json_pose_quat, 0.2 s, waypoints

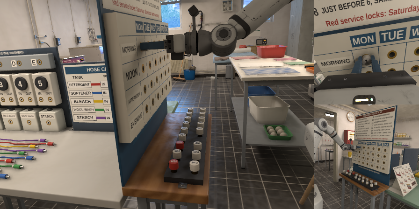R 685 272 1226, 99 13 0, 13 -99 -6, 25. Camera 400 917 1249, 36 -89 -28, -93 -36 -7
{"arm": {"position": [0.685, 0.272, 1.226], "rotation": [0.067, -0.708, -0.023, -0.703], "gripper": 0.025}}

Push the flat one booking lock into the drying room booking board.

{"arm": {"position": [0.686, 0.272, 1.225], "rotation": [0.066, -0.708, -0.022, -0.703], "gripper": 0.037}}
